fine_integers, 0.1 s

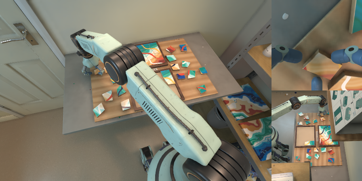R 592 328 23, 0 0 -100, 27 -96 0, 48, tips 0 -32 133, 28 16 132, -28 16 133. Base. Camera 37 195 685, 47 -11 -87, -23 -97 0
59208,32758,2336,31107,4319,12,4827,0,-3211,13307,2760,1608,13235,-2791,1636,13269,0,0,0

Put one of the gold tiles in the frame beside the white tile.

59238,32692,2289,31106,4317,8,3973,0,-2968,13258,2513,1465,13240,-2543,1493,13265,-7,9,-1
